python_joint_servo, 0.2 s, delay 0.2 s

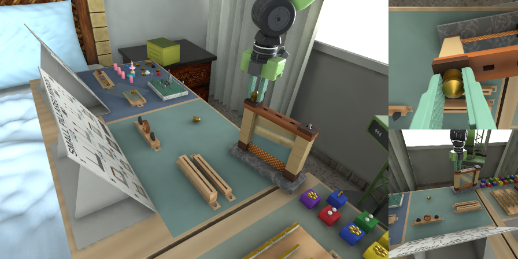R joints -2 25 115 0 40 -42, 727 20 211, 0 0 -100, -70 72 0, 22. Torso joints 573. Base. Camera 957 686 585, -6 -80 -59, -100 4 4
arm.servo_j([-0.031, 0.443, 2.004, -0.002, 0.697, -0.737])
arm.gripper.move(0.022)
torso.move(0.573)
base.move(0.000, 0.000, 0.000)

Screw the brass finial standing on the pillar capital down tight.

arm.servo_j([-0.031, 0.449, 2.007, -0.001, 0.688, -0.470])
arm.gripper.move(0.014)
